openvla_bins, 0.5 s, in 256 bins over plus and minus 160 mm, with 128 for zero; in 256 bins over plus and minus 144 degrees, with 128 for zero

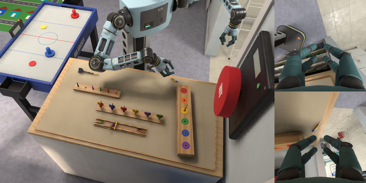R 205 -128 1377, 68 34 66, 4 -90 43, 17, tips 19 -17 131, 19 17 131, -19 16 131, -19 -16 131. L 605 -332 1495, 1 60 80, 84 43 -33, 16, tips 19 16 131, 19 -16 131, -19 -16 131, -19 16 131. Base. Camera 1142, 0 -58 -81

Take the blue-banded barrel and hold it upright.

147 144 154 131 118 160 40 128 128 128 128 128 128 128 128 128 128 128 128 128 128 128 128 128 128 38 128 128 128 128 128 128 128 128 128 128 128 128 128 128 128
